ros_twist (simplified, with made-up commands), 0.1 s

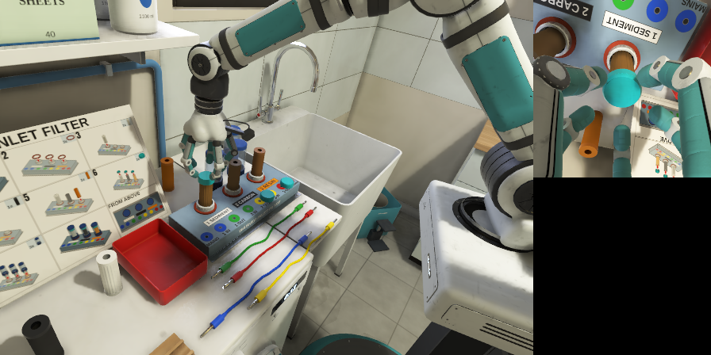R 663 18 172, 0 0 -100, 80 60 0, 55, tips 0 -35 146, 34 -11 146, 21 29 147, -21 29 147, -34 -11 146. Base. Camera 350 576 599, 23 -79 -57, -92 -36 14

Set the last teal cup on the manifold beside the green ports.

twist: {linear: {x: 0.001, y: 0.000, z: -0.070}, angular: {x: 0.00, y: 0.00, z: 0.00}}
gripper: {position: 0.039}
thumb: {thumb_x: 0.000, thumb_y: 0.036, thumb_z: 0.000}
index: {index_x: -0.034, index_y: 0.011, index_z: 0.000}
middle: {middle_x: -0.013, middle_y: -0.024, middle_z: 0.000}
ring: {ring_x: 0.013, ring_y: -0.024, ring_z: 0.000}
little: {little_x: 0.032, little_y: 0.011, little_z: 0.000}
cmd_vel: {linear: {x: 0.000, y: 0.000}, angular: {z: 0.00}}
